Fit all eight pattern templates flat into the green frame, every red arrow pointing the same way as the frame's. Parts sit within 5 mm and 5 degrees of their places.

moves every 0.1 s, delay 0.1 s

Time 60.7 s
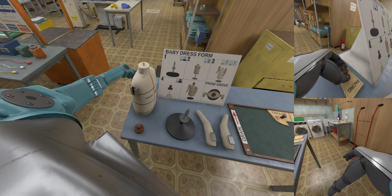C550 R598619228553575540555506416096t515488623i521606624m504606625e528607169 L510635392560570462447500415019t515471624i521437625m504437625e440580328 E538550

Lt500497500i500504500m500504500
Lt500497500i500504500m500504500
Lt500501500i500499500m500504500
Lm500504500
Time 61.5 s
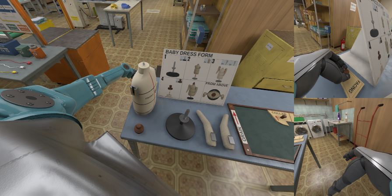C550 R598619228553575540555506416096t515488623i521606624m504606625e528607169 L510634392560570462447500415012t515469624i521441626m504443625e439580328 E538550

L500488500
L500487500
L500489500t500501501i500500501m500500501
L500492500t500498501i500502501m500503501
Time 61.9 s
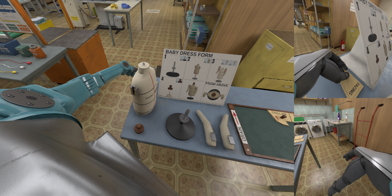C550 R598619228553575540555506416096t515488623i521606624m504606625e528607169 L510629392560570462447500415006t515465623i521444625m504443624e436578329 E538550

Li500503501
Lt500496500i500505500m500505500
L500500500t500495500m500504500
Lt500495500
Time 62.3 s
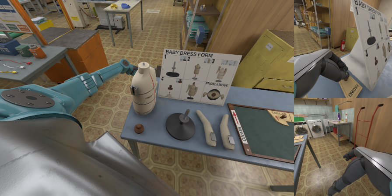C550 R598619228553575540555506416096t515488623i521606624m504606625e528607169 L510627392560570462447500415002t515463624i521447626m504446625e435577329 E538550

Lt500496500
Lt500499499i500502499
L500498500
L501494500502501502500t500506500i501494500m500493500
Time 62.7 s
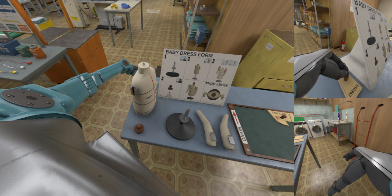C550 R598619228553575540555506416096t515488623i521606624m504606625e528607169 L510627392560570462447500415000t515460625i521448626m504449625e435577329 E538550

L501492499503502504500t500514501i500486501m500482501
L502494498502503503500t500517500i500476501m500480500
L502499498501503502500i500485500
L503503498501503501500i500491499m500493499
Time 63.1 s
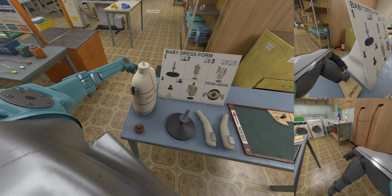C550 R598619228553575540555506416096t515488623i521606624m504606625e528607169 L511624391556574463445500417021t515471625i521436626m504435626e434575329 E538550

L502506498500503501500t500503500
L501508499500502500500
L500508500
L500506500
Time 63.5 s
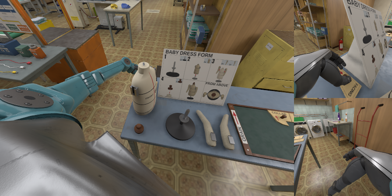C550 R598619228553575540555506416096t515488623i521606624m504606625e528607169 L511627391554575461441500419036t515478624i521428625m504428625e436576330 E538550

L500504500
hold
hold
hold
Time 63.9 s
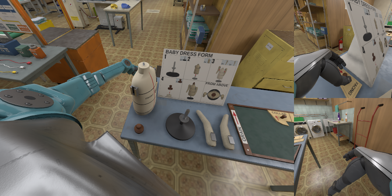C550 R598619228553575540555506416096t515488623i521606624m504606625e528607169 L512628390554574461441500419036t515479624i521427625m504428625e437577329 E538550

L499505501t500495500i500504500m500504500
L499511501t500494500i500505500
L500513501m500504500
L500513500t500495500i500505500m500505500
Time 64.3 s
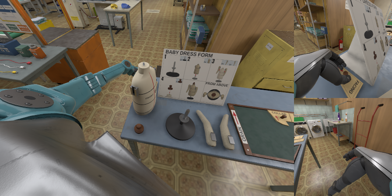C550 R598619228553575540555506416096t515488623i521606624m504606625e528607169 L511631391554574461441500419028t515474624i521431625m504431625e439578329 E538550

L500509500500500501500t500496500i500505500
L500505500t500496500i500505500m500505500
Lt500496500i500505500m500505500
L500500500t500496500i500505500m500505500
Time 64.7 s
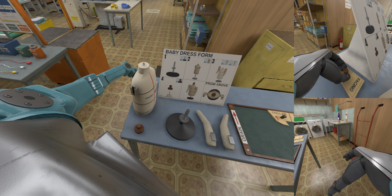C550 R598619228553575540555506416096t515488623i521606624m504606625e528607169 L511635391554575461441500419018t515470624i521437625m504436625e442579329 E538550

Lt500496500i500505500m500505500
Lt500501500i500501500m500505500
Lt500501500m500505500
Li500500499m500505500
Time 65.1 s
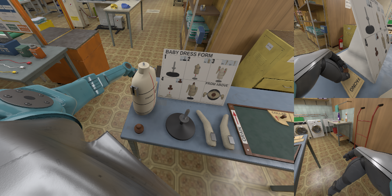C550 R598619228553575540555506416096t515488623i521606624m504606625e528607169 L511635391554575461441500419013t515468625i521439626m504442625e442579329 E538550

Lt500498500i500502500m499500500
L500500500t500493498i500504499m500500499
L500499500t500492498i500505499
L500497500m500501499
L500493500
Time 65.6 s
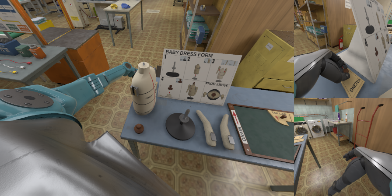C550 R598619228553575540555506416096t515488623i521606624m504606625e528607169 L511634391553575461441500419011t515468624i521440626m504443625e441579329 E538550

L500489500t501494499i499505499m500502500
L500487500
L500486500
L500489500
